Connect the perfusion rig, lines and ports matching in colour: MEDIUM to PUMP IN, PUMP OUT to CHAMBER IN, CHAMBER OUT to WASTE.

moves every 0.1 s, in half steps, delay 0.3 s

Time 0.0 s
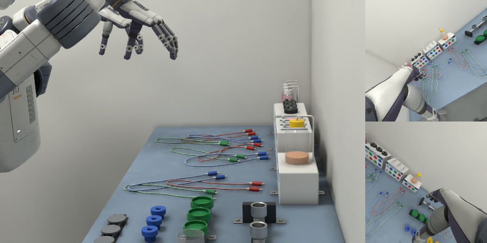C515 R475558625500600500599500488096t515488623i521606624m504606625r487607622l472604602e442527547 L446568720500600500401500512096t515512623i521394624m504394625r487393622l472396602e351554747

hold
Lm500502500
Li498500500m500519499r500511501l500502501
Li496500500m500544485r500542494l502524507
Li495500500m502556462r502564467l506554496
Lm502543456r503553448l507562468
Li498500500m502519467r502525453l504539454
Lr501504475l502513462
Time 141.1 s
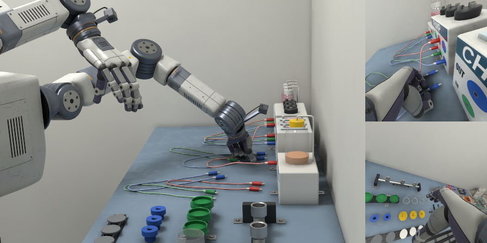C515 R460572557500600500578500437096t515488623i521606624m504606625r487607622l472604602e390541508 L546659707536593503508501400006t518468606i518438608m506456574r490460566l479461560e464574709

Lt500495500i500505500
hold
Li501505500
Li501505500
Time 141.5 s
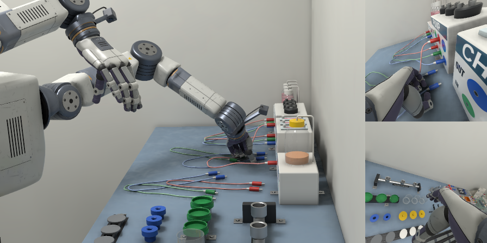C515 R460572557500600500578500437096t515488623i521606624m504606625r487607622l472604602e390541508 L546659707535593503508501400006t518468606i518438608m506456574r490460566l479461560e465575709

Li501505500
Lt500499500i500505500
Lt500504500i500505500
Li501505499
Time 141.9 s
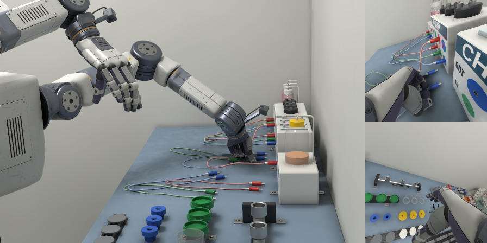C515 R460572557500600500578500437096t515488623i521606624m504606625r487607622l472604602e390541508 L546659707535594503508501400000t518463606i519444608m506456574r490460566l479461560e465575709

Lt500500499i500501499
Lt500495498i500502498m500500499r500500499l500500499
Lt500493498i500503498m500500497r500500497l501500497
Lt501494498i501504498
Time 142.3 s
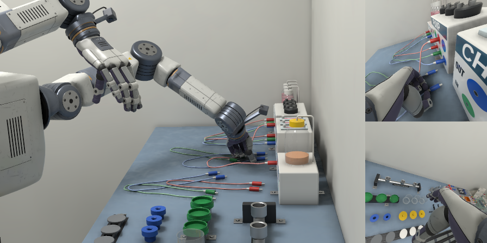C515 R460572557500600500578500437096t515488623i521606624m504606625r487607622l472604602e390541508 L546659707535594503508501400000t518466606i520450608m506456574r490460566l479461560e465575709

Lt501493497i501505497m500500497r500500497
Lm500500497r500500497l501500497
Li501506497m500500497
Lm500500497r500500497
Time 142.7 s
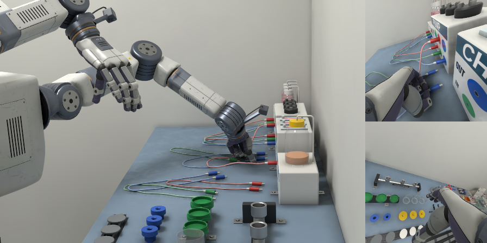C515 R460572557500600500578500437096t515488623i521606624m504606625r487607622l472604602e390541508 L546659707535593503508501400000t518464606i519449608m506456572r490460564l479461557e465575709

Lm500500497r500500497l500500498
hold
Lt500492497i501506496m500500497r500499497l500500498
hold
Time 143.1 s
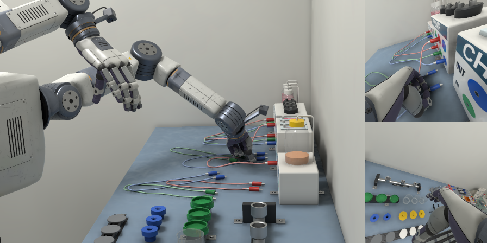C515 R460572557500600500578500437096t515488623i521606624m504606625r487607622l472604602e390541508 L546659707535593503508501400000t518463606i519449608m506456569r490460561l479461555e465575709

hold
Lt501492496m500500497r500499498l500499499
Lm500500498
Lt501495497i501502497m500500501r500500501l500500501
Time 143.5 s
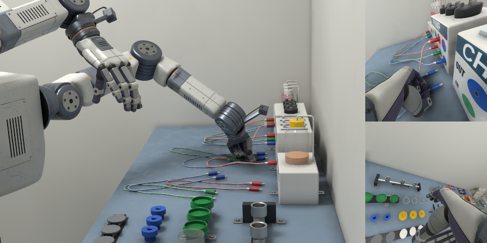C515 R460572557500600500578500437096t515488623i521606624m504606625r487607622l472604602e390541508 L546659707536593503508500400000t517463607i519449608m506456566r490459558l479461553e465575709

Lt500501499i499495499r500500504
Lt500505500i499490500m500500506r500503506l500501505
Lt500506501i499490501m500501505r500501507
Lt500505501i499491501m500500505r500500506
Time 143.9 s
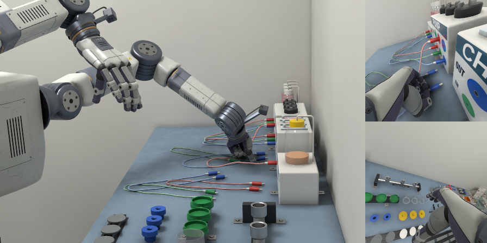C515 R460572557500600500578500437096t515488623i521606624m504606625r487607622l472604602e390541508 L546659707536593503508500400000t518463606i519448607m506456565r490459558l478460553e465575709

Lt500502500i499494500m500500505r500499505l501500502
Li499496500m500500505r500499504l501500502
Li499500500m500500506
L500496500500494504500i500502500m500500505l500500502
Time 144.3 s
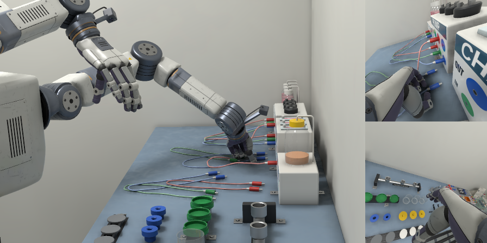C515 R460572557500600500578500437096t515488623i521606624m504606625r487607622l472604602e390541508 L546659707535593503508500400006t518468607i518438608m506456571r490460565l478461557e465575709

L498488500499488510500i500503500l500500501
L498482500497486512500m500500499
L496480500497488512500m500500497r500500499
Li500501500r500500498
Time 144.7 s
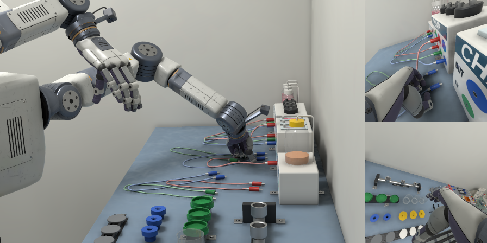C515 R460572557500600500578500437096t515488623i521606624m504606625r487607622l472604602e390541508 L546659707533594504511501401007t517468606i518436608m506457577r490459568l479461559e465576709

L498496500500498502500m500500498
hold
hold
hold
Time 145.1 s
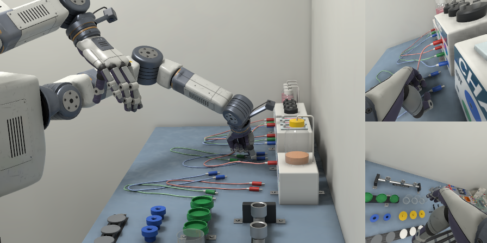C515 R460572557500600500578500437096t515488623i521606624m504606625r487607622l472604602e390541508 L545656707527596504517500402006t517468606i518438608m506457575r490459567l479461560e465579709

hold
hold
hold
hold
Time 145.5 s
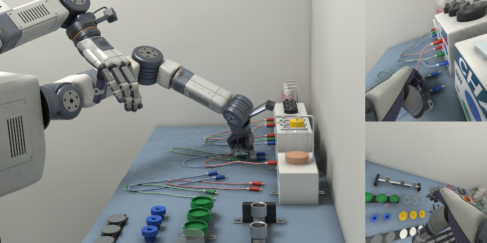C515 R460572557500600500578500437096t515488623i521606624m504606625r487607622l472604602e390541508 L545656707527596504517500402006t517468606i518438608m506457574r490459567l479461560e465579709

L506508499
L510516497
L508522497
L506520501
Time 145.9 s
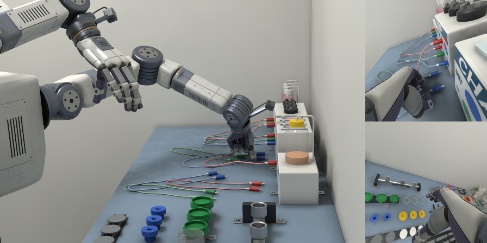C515 R460572557500600500578500437096t515488623i521606624m504606625r487607622l472604602e390541508 L545656707527596505517500402006t517468606i518438608m506457574r490459567l479461560e465579709

L502512500
L500504500
hold
Lt500495500i501505500
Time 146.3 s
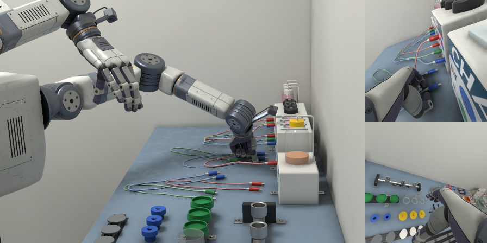C515 R460572557500600500578500437096t515488623i521606624m504606625r487607622l472604602e390541508 L546660707527596505517500402006t517468606i518438608m506457574r490459567l479461560e466584709

hold
Li501505500
Li500505500
Lt500499500i500505500
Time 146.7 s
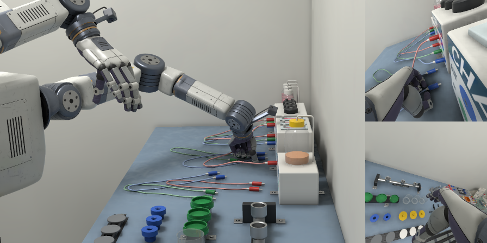C515 R460572557500600500578500437096t515488623i521606624m504606625r487607622l472604602e390541508 L546660706527596505517500402003t517466606i518440608m506457574r490459567l479461560e467585709

Lt500499500i500505500
Lt500502500i500501500
Lt501498499i501504498m500500499r500500499l500500499
Lt500495497i501506496m500500497r500500497l501500497
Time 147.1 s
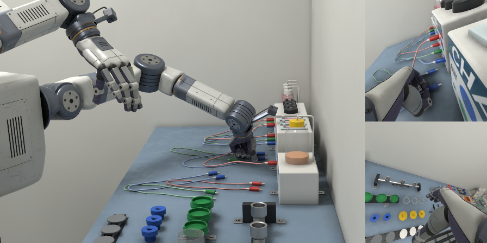C515 R460572557500600500578500437096t515488623i521606624m504606625r487607622l472604602e390541508 L546660706527596505517500402000t518463606i519446608m506457574r490459567l479461560e467585709

Lt500493497i501507496
Lm500500497r500500497l501499497
Lm500500497r500500497l501499497
Lm500500497r500500497
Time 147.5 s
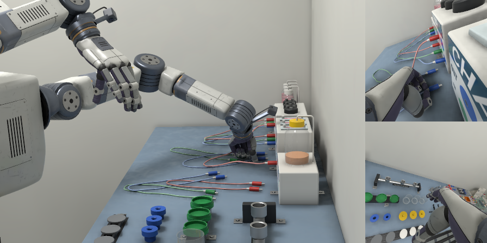C515 R460572557500600500578500437096t515488623i521606624m504606625r487607622l472604602e390541508 L546660706527596505517500402000t518463606i519448608m506457572r490459565l479461558e467584709

Lm500500497r500500497l500500498
Lm500500497r500500497l500500498
L500498500
L496480500m500500497r500499497l500499498
L490456501i501505497m500500497
